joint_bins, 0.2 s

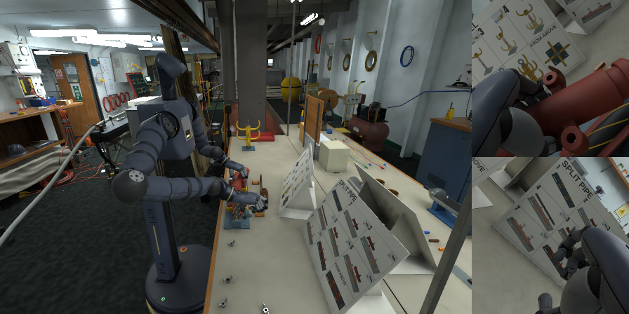R joints 25 78 -63 128 -12 -48 82, 470 -308 153, 40 -9 -91, 91 15 38, 28, tips 16 17 107, 16 77 107, 6 44 74, -10 40 66, -22 39 60. L joints 3 30 -56 132 -18 -70 52, 373 41 112, 25 -13 -96, -93 25 -27, 20, tips 14 -27 123, 20 -65 124, 4 -58 122, -12 -62 120, -28 -76 109. Torso joints 789. Base. Camera 469 -1066 708, -10 92 -37, 100 9 -3

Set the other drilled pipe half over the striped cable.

128 128 128 128 128 128 128 76 128 128 128 128 128 128 128 128 128 128 128 128 128 128 128 127 90 123 114 109 95 133 13 128 128 128 128 128 128 128 128 128 128 128 128 128 128 128 128 128 128 128
